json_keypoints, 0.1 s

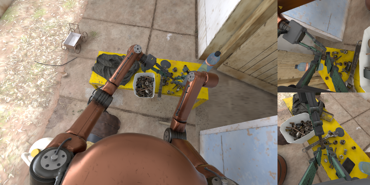R 687 -187 613, 37 37 -85, 90 -35 24, 20. L 710 -113 632, -22 -88 -43, 4 43 -90, 21. Camera 250 8 1421, 36 5 -93, 15 -99 0
{"right": {"points": [642.9, -231.0, 715.1, 669.1, -179.5, 608.0, 705.1, -193.5, 617.5]}, "left": {"points": [737.2, -7.9, 683.2, 711.1, -104.0, 613.1, 709.7, -121.8, 650.3]}}

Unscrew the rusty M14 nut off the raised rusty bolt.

{"right": {"points": [642.6, -231.1, 715.5, 677.6, -182.9, 610.9, 696.0, -190.0, 615.7]}, "left": {"points": [736.9, -8.1, 683.8, 699.0, -104.5, 620.3, 722.2, -121.9, 644.0]}}
